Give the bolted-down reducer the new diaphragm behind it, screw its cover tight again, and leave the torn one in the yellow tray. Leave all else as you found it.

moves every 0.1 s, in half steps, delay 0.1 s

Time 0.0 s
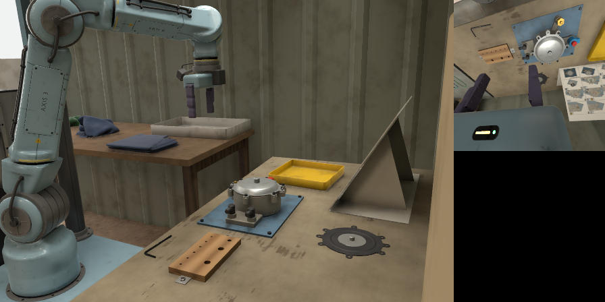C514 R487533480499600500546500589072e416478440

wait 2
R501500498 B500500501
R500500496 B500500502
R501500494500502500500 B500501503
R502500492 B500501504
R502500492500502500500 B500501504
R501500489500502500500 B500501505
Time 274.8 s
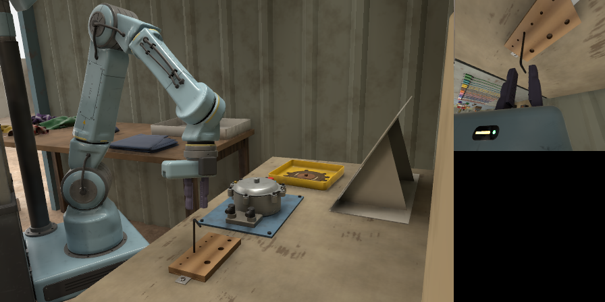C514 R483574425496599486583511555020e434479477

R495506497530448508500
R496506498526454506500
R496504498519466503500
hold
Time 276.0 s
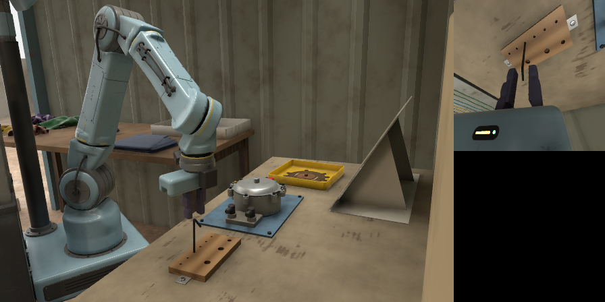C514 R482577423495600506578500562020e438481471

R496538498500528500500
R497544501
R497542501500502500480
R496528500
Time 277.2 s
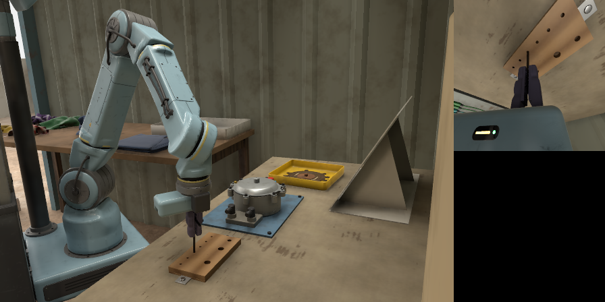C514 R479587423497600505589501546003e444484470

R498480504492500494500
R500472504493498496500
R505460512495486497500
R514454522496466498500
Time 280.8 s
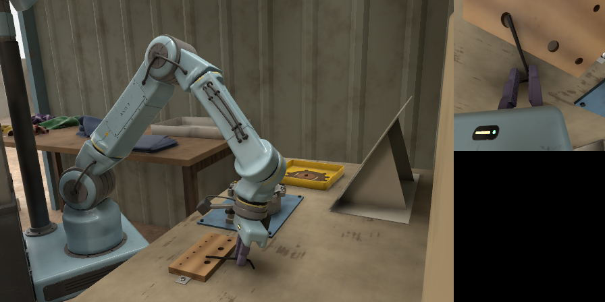C514 R501601419475597495480500598017e468499465

hold
R500500500500500500483
hold
hold
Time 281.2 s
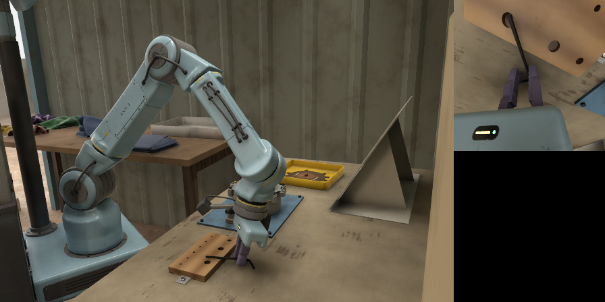C514 R501601419475597495480500598014e468499465

hold
hold
hold
hold
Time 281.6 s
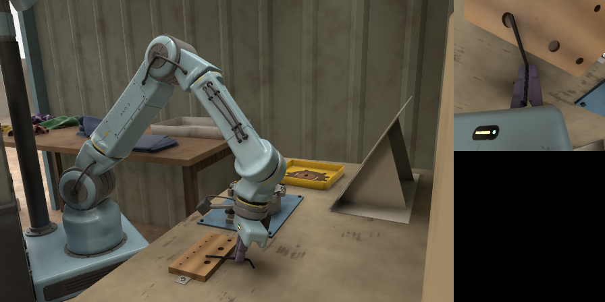C514 R501601419475597495480500598003e468499465

R500500500
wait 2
R501484498501494498500
R504472495502482496500
R510480489506458492500
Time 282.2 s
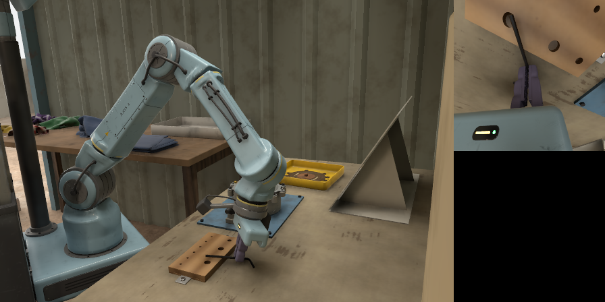C514 R501599419475597495478500598003e467499465

R518496482512434488500
R519502478515420483500
R521504479516416481500
R519502480515420483500
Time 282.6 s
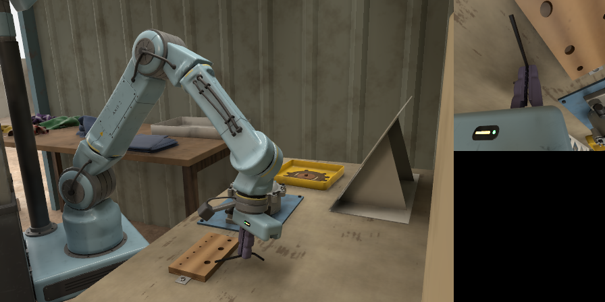C514 R504597415487599494438496578003e462496459

R517504484513430486500
R512512490509452491500
R507522495505476494500
R503516499
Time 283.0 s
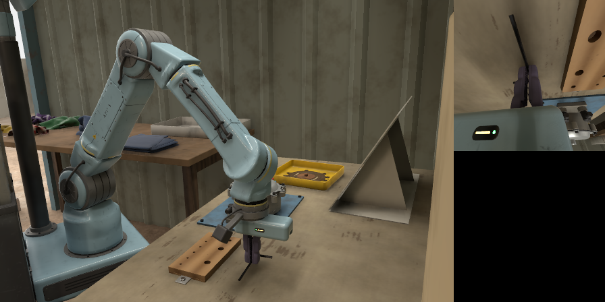C514 R508599412499600500407499538003e457496449

R498506499
hold
hold
hold
R500504500
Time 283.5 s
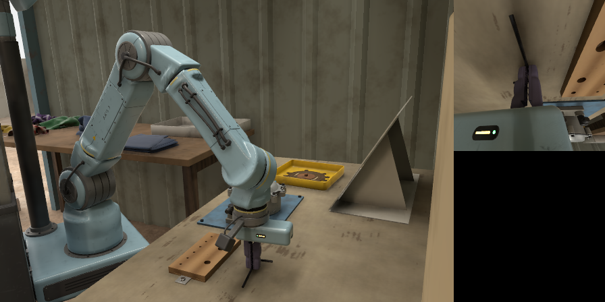C514 R508601412500600501406500534003e457496447

R500508500
R500508500
R500508500
R500508500
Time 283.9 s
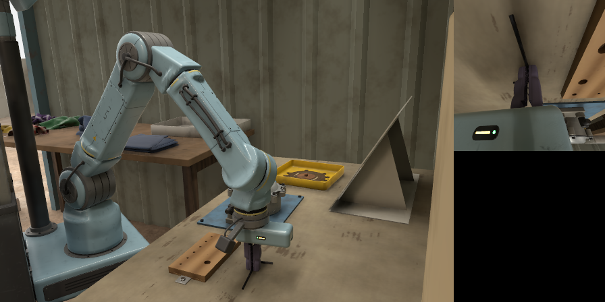C514 R508602412500600501406500534003e458497447

R500500500500500500500
hold
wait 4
R500500500500500500510
hold
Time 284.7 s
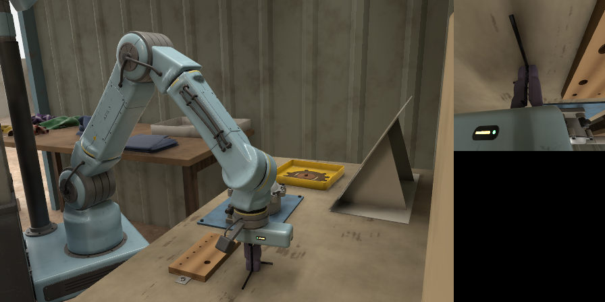C514 R508602412500600500406500534003e458497447

hold
hold
hold
R497500501
R494500504500498500506
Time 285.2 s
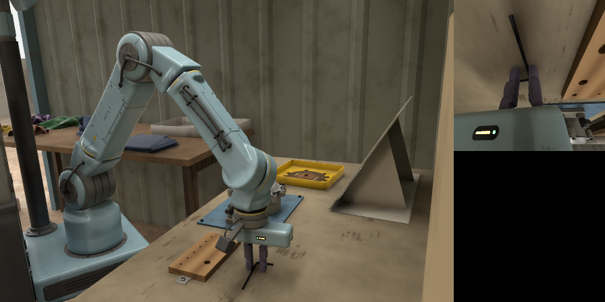C514 R508602412500600500406500534016e458497447

R494484504489498504500
R497468505478500509500
R502464510463500513500e508484566
R502472510449500517500e515490570
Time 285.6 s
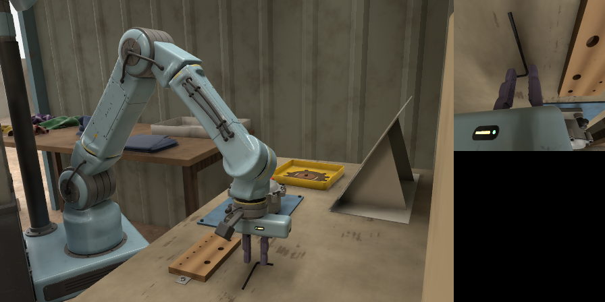C514 R507597413496599489406500534022e458495452

R503476512444500519500e520498568
R502476514441500520500e527506569
R504474515438500521500e536516577
R506474516437500520500
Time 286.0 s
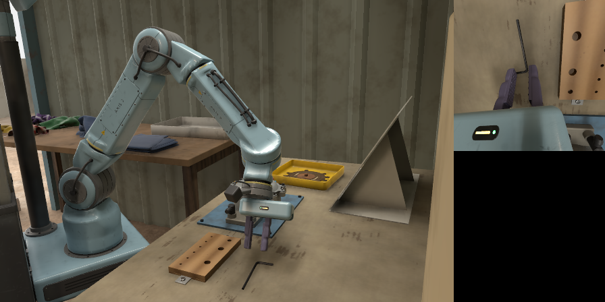C514 R507592415482584450406499534022e462494467

R504496511455500514500
R502520505474500507500
R500522500487500505500
hold
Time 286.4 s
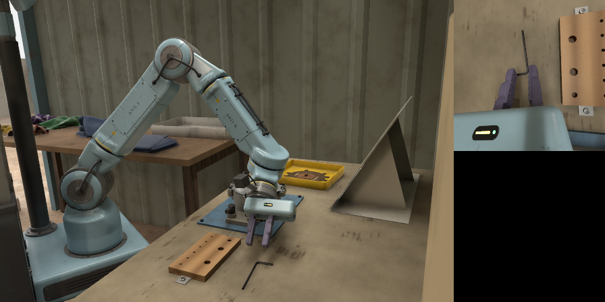C514 R508593418475564428406500533022e471501481

hold
hold
R496518485502502501500
R493536470
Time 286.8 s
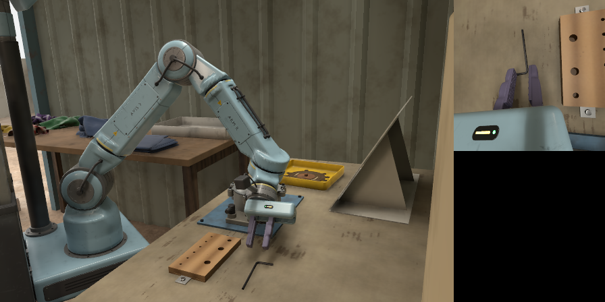C514 R508593417474564428406500533022e472501481

R493538472
R494528484500502500478
R503516490
R508506493
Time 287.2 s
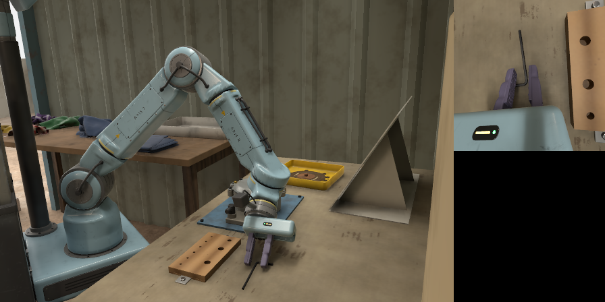C514 R507600412473564428406500535016e476506478

R506504496
hold
hold
hold
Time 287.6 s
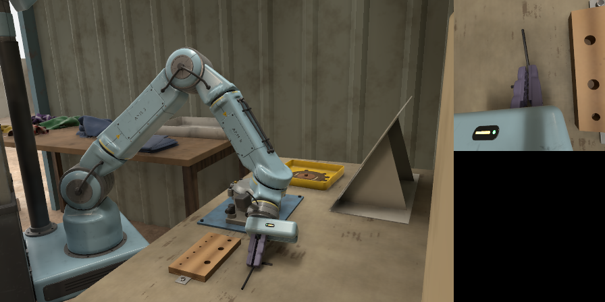C514 R507600412473564428406500535004e477506478

hold
R498478499503500499500
R495452502510500498500
R478436509531506495500
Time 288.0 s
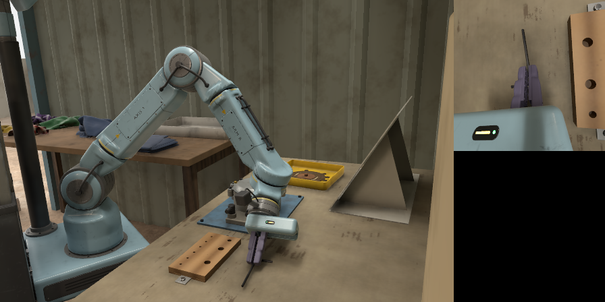C514 R507597412473566429406499535003e476505477

R463440517553510492500
R450450520570512489500
R447464526577512489500
R446468529582512487500
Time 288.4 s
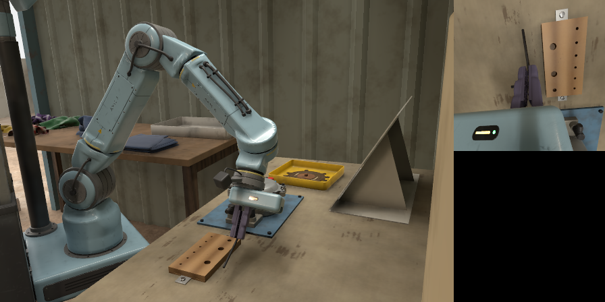C514 R499586416475590464409490539003e458491467

R446466534587514487500
R448464533587514487500
R451464532584512488500
R456476525572512489500
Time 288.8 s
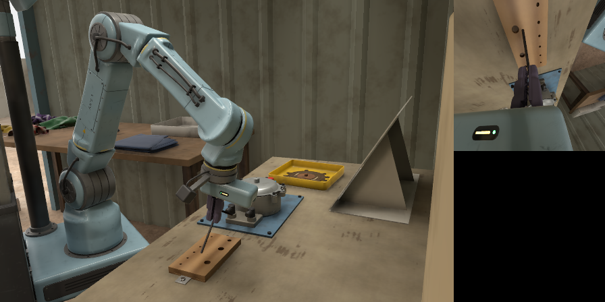C514 R486577423485593533411473536003e440486451

R475506515544508492500
R489524508520504496500
hold
R498504499
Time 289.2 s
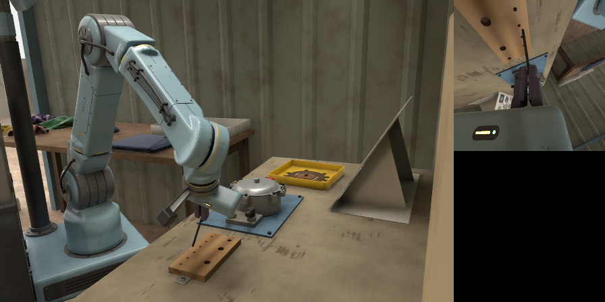C514 R483579426491585551411470534003e439488445

hold
R500502500
R500502500
R500506496502500501500
R499508493503500499500
